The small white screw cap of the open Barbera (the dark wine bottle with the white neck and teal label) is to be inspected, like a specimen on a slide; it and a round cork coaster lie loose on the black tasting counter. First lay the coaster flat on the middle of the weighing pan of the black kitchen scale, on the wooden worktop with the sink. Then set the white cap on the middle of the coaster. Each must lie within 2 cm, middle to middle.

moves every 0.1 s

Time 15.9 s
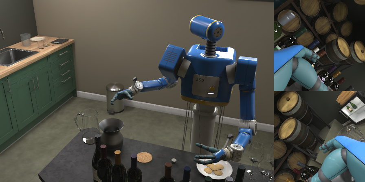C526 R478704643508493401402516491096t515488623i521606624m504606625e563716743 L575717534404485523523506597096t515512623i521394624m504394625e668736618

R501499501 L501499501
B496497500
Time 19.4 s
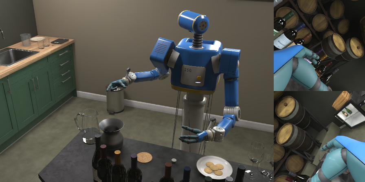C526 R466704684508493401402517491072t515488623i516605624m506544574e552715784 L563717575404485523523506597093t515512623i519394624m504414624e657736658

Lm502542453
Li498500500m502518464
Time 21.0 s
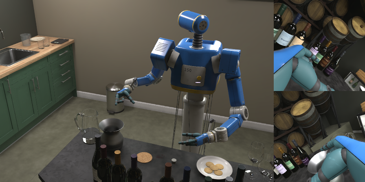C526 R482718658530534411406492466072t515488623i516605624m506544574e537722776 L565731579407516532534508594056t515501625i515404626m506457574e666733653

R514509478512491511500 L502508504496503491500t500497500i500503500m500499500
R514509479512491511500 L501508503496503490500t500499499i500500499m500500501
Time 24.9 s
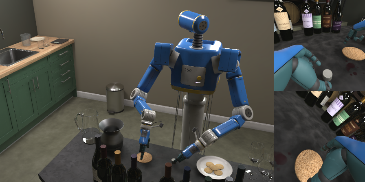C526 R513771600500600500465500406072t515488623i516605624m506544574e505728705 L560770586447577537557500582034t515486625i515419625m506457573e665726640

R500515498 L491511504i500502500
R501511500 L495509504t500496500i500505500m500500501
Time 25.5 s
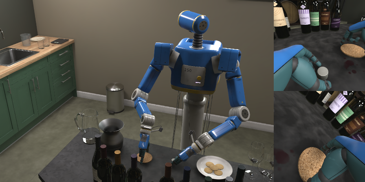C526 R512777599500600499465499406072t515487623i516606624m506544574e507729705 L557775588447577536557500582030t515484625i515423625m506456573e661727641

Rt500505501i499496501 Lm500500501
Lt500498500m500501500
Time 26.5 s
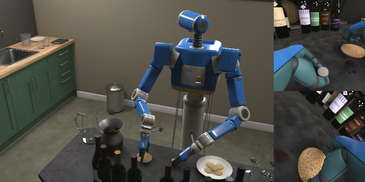C526 R512777599500600499465499406066t515491623i515601625m506544573e507729705 L557775588447577536557500582016t516475625i515433626m506456574e661727641

Li500501499m500500499
hold
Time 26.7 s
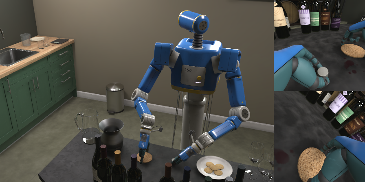C526 R512777599500600499465499406067t515491623i515601625m506544572e507729705 L557775588447577536557500582016t516475625i515432625m506456574e661727641

Lm500500498
hold
hold
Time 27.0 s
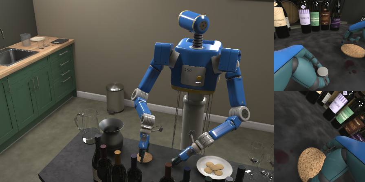C526 R512777599500600499465499406067t515491623i515601625m506544572e507729705 L557775588447577536557500582016t516475624i515432625m506456573e661727641

R503500509 L504488500
R506500517 L508477499
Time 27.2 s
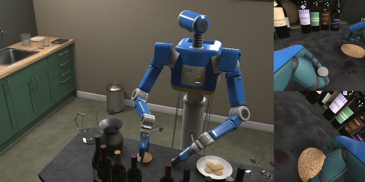C526 R513777600500600499465499406066t515491624i515602625m506544572e507729706 L557774588447577536557500582016t516475624i515432625m506456572e662727641

R510500526 L515467498
R513501532 L521461497500499500500
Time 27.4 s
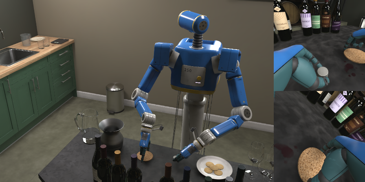C526 R514777603501600499465499406066t515491624i515602625m506544572e507730710 L559770587447577536557500582016t516475624i515432625m506456572e666726640

R515501538 L528458495500495501500
R516501540e501503534 L534459493500490501500
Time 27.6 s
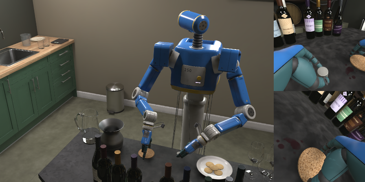C526 R517777611501600499465499406066t515491624i515602625m506544572e508731717 L565760586446577534555501584016t515475624i515432625m506456572e671724640

R515501539 L539464493501487500500
R513501536 L543466492501485500500
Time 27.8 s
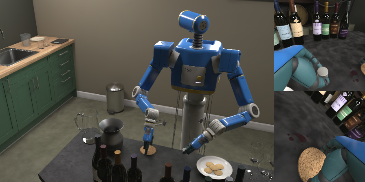C526 R520777619500600499465499406066t515491624i515602625m506544572e508731724 L573752584443577530547500588016t515475624i515432625m506456572e678723642

R511502529498500501500 L545470492500483500500
R509503524497500502500 L546473491500482500500
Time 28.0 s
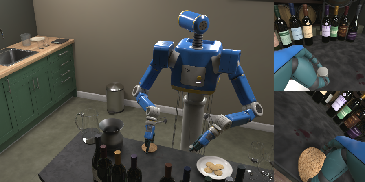C526 R522777623500600499465499406066t515491624i515602625m506544572e509732730 L580747582441576525539500592016t515475624i515432625m506456572e684723646

R510502526 L548476490500483500500
R512501532499500501500 L548478490500484500500
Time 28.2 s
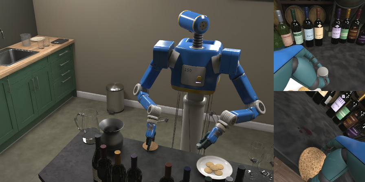C526 R523777628499600496465496406066t515492624i515602624m506544572e510732735 L589742580438577517527500596016t515475624i515432625m506456572e690722650

R513501535 L548478490500486500500
R512501532499500500500 L544480491500489500500
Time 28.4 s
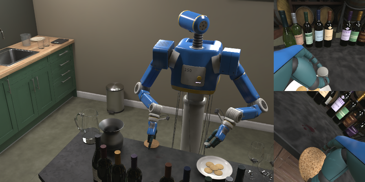C526 R526777636498600495465495407067t515492624i515603624m506544572e512731742 L602737577436576509514500599016t515475624i515432625m506456572e695721654

R508502521497500501500 L528487495500494500500
R503503510495500502500 L511495499
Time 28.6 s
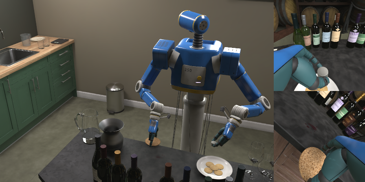C526 R528778640498600493465493407067t515492624i515603624m506544572e513730747 L609734575436576505508500600016t515475624i515432625m506456572e698719656

R500504501494500502500
R498504496495500501500
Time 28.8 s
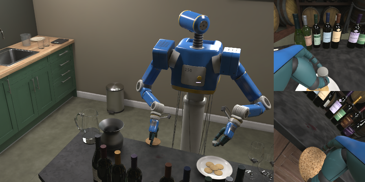C526 R528778641496599489465488407067t515491624i515602624m506544572e515730749 L609734575436576505508500600016t515475624i515432625m506456572e699719656

R496500490499500500500 L498499500
R493498485504500499500e489502478
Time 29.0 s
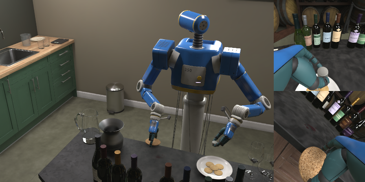C526 R528779640496599487465486407067t515491623i515602624m506544572e515731749 L609734575436576505508500600016t515475624i515432625m506456572e698719656

R492496480505500498500e486502472
R492495480504500498500
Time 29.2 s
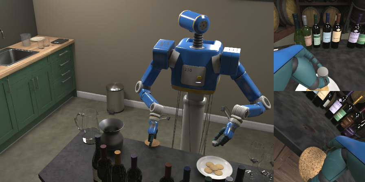C526 R526778635497600491465490407067t515491623i515602624m506544572e512731743 L609734575436576505508500600016t515475624i515432625m506456572e698719656

R494492487503500499500
R498487495 L500498502
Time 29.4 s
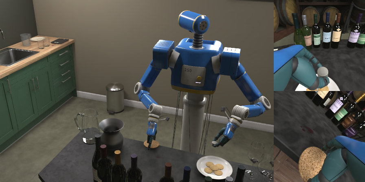C526 R525777632498600493465493407067t515491623i515602624m506544572e511731739 L609734575436576505508500600016t515475624i515432625m506456572e698719656

R500482500500499500500
R500478499500498500500
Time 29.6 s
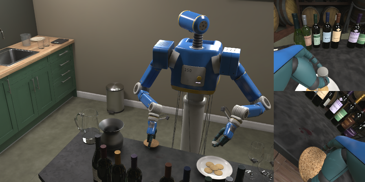C526 R525774631498600494465493407067t515491623i515602624m506544572e510731738 L609734575436576505508500600016t515475624i515432625m506456572e698719656

R500472494501495500500
R501467487501491500500
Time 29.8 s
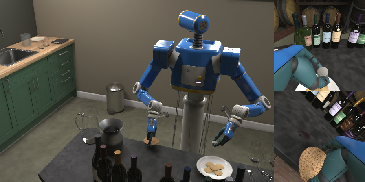C526 R525769631498600494468494405067t515491623i515602624m506544572e507730736 L609734575436576505508500600016t515475624i515432625m506456572e698719656

R502463479501487499500
R504462473502485499500
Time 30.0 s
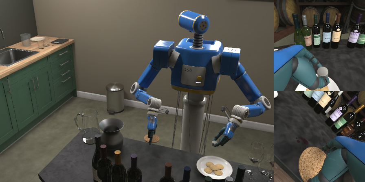C526 R525761626499600495476495403067t515491623i515602624m506544572e503728730 L609734575436576505508500600016t515475624i515432625m506456572e698719656

R506462469502484500500
R507463465502484500500
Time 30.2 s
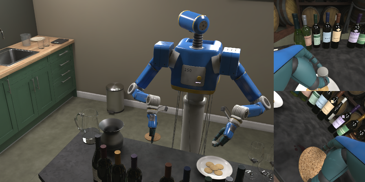C526 R526754620499600496487496401067t515491623i515602624m506544572e499726721 L609734575436576505508500600016t515475624i515432625m506456572e698719656

R508465463502487499500
R508469464501492499500
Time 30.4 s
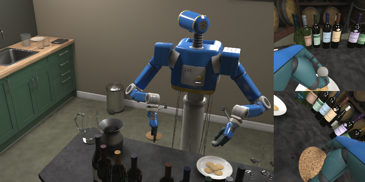C526 R528747612500600498497498400067t515491623i515602624m506544572e496723711 L609734575436576505508500600016t515475624i515432625m506456572e699719656

R506480477
R502492492500499500500
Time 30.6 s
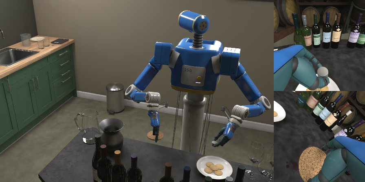C526 R529743606500600498500498400067t515491623i515602624m506544572e496721704 L609734575436576505508500600016t515475624i515432625m506456572e699719656

hold
hold
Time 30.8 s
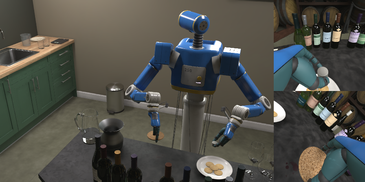C526 R529743606500600499500499400067t515491623i515602624m506544572e496721703 L609734575436576505508500600016t515475624i515432625m506456572e699719656

R500498502
hold
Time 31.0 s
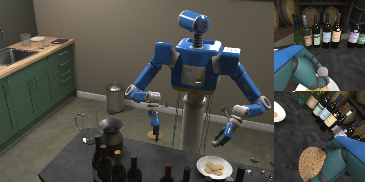C526 R529742606500600498500498400067t515491623i515602624m506544572e496721703 L609734575436576505508500600016t515475624i515432625m506456572e699719656

hold
R500499501 L499499501
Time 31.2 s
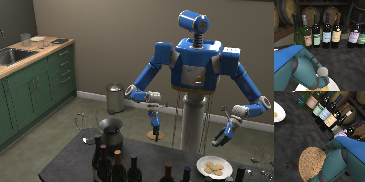C526 R529742606500600498500498400067t515491623i515602624m506544572e496721703 L609734575436576505508500600016t515475624i515432625m506456572e699719656

hold
hold
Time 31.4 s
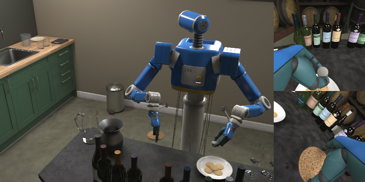C526 R529742606500600498500498400067t515491623i515602624m506544572e496721703 L609734575436576505508500600016t515475624i515432625m506456572e698719656

hold
B499498499
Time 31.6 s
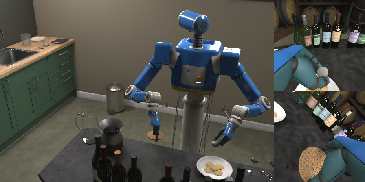C526 R529742606500600498500498400067t515491623i515602624m506544572e496721703 L609734575436576505508500600016t515475624i515432625m506456572e698719656

B495494497
B489488494
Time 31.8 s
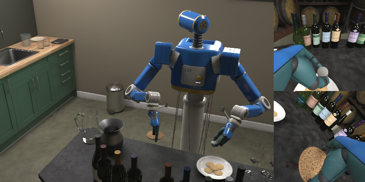C526 R528743607500600499500499400067t515491623i515602624m506544572e495721705 L608734576436576506509500600016t515475624i515432625m506456572e698719656

B482482490
B476475486
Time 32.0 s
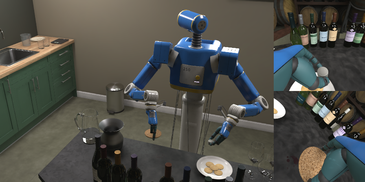C526 R525743613500600499498499400067t515491623i515602624m506544572e493721710 L603735581436576507511500599016t515475624i515432625m506456572e695719659

B471469483
B466464481
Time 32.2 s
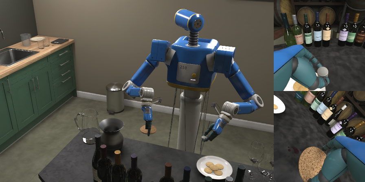C526 R519742621500600499496499400067t515491623i515602624m506544572e489721721 L597734587436576508512500599016t515475624i515432625m506456572e689719665

B461460478
B457456475
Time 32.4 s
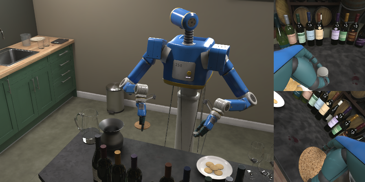C526 R508743638500600498492498400067t515491623i515602624m506544572e484721734 L585734601436576510516500599016t515475624i515432625m506456572e682719672

L501498502500499500500 B454453473
B451450472
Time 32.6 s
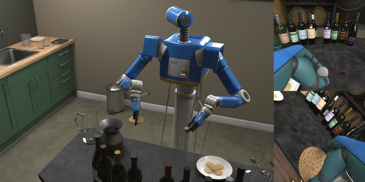C526 R499743654500600499489499401067t515491623i515602624m506544572e478721751 L574734614437576513519500598016t515475624i515432625m506456572e674719681

B449448471
B448447470
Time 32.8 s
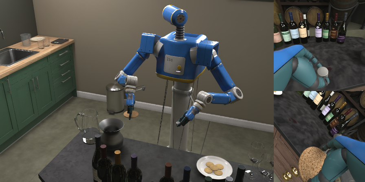C526 R492742668500600498485498401067t515491623i515602624m506544572e473721769 L566734625437576515522500597016t515475624i515432625m506456572e666719692

B447447470
B448448471
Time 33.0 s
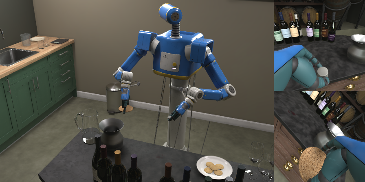C526 R480742692500600498480498402067t515491623i515602624m506544572e469721789 L552734645438577518528500596016t515475624i515432625m506456572e658719703

B449449471
B451450472
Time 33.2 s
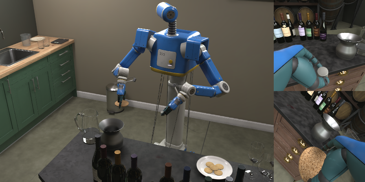C526 R473742710500600498476498403067t515491623i515602624m506544572e465721807 L542734661439577520532500595016t515475624i515432625m506456572e651719714

B454452473
B458456475
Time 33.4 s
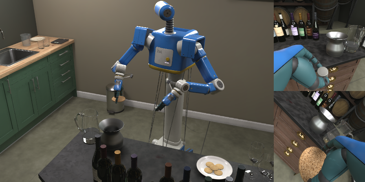C526 R466742727500600498472498404067t515491623i515602624m506544572e462721825 L534734675440577522535500594016t515475624i515432625m506456572e644719725

B461460478
B466465481
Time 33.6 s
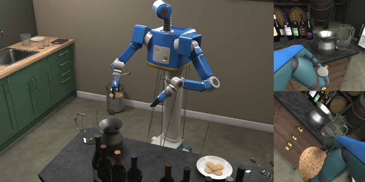C526 R461742742500600498470498405067t515491623i515602624m506544572e460721840 L527734688441577524538500593016t515475624i515432625m506456572e639719734

B472471483
B477476486
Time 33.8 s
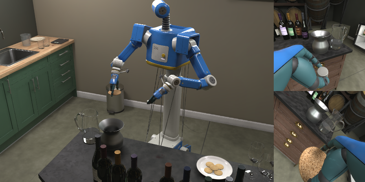C526 R458742752500600498467498406067t515491623i515602624m506544572e459721852 L523733697441577526540500592016t515475624i515432625m506456572e635719741

B483482490
B489488494
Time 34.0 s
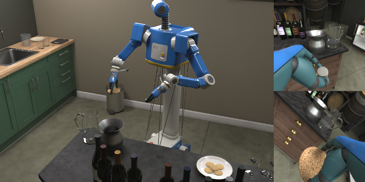C526 R456742758500600498466498406067t515491623i515602624m506544572e459721859 L520734702441577526541500591016t515475624i515432625m506456572e633719746

hold
B500498498
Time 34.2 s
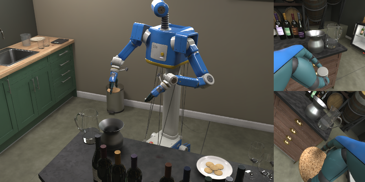C526 R456742760500600498466498406067t515491623i515602624m506544572e459721861 L520734703441577526541500591016t515475624i515432625m506456572e632719747

B503498497
B506495495
